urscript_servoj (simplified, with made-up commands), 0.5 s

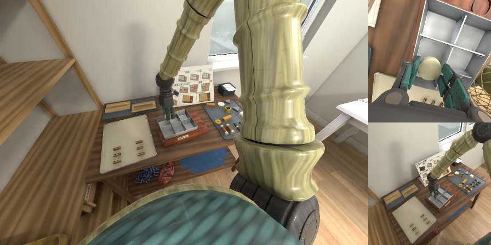R joints 146 15 5 116 -29 -33 119, 659 -274 130, 0 0 -100, -99 14 0, 52. Torso joints 581. Head -33 46. Camera 119 -43 651, 59 -38 -72, -54 -84 0
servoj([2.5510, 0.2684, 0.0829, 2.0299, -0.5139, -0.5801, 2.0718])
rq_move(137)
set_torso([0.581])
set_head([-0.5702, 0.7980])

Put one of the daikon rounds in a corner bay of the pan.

servoj([2.5308, 0.2213, 0.1265, 2.0172, -0.4765, -0.5713, 2.1081])
rq_move(142)
set_head([-0.5678, 0.7984])
